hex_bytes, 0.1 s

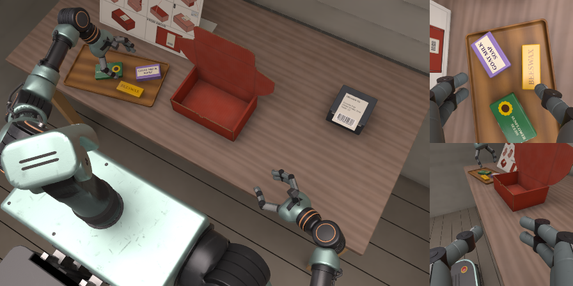R 88 1109 370, -57 38 73, 79 0 62, 49, tips 0 -34 145, 12 33 147, -12 33 147. L -381 1153 832, 38 93 0, -45 18 -87, 91, tips 0 55 146, 12 -53 146, -12 -53 146. Base. Camera 2030, -5 91 41, 100 6 0

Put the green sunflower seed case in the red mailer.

8008008008008008009B88008008008008008008008008007368027CE8037D16AA485800800800800800800800800800800800800
